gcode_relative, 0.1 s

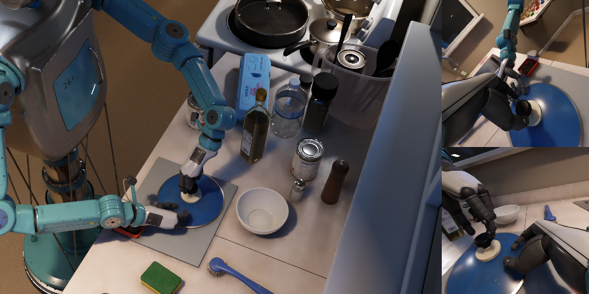R 481 -142 39, 17 76 -62, 98 -22 1, 10, tips 18 29 124, 16 64 124, 6 44 73. L 493 -79 94, 0 0 -100, 25 97 0, 28, tips 15 -17 124, 15 -77 126, 7 -43 74. Camera 814 -1000 1448, -16 61 -77, 94 33 6

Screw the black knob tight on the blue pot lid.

T1 G91 G1 X0.0 Y0.0 Z0.0 A0.0 B0.0 C0.0 S13.8
T2 G91 G1 X-0.5 Y0.3 Z0.6 A0.0 B0.0 C0.0 S27.6
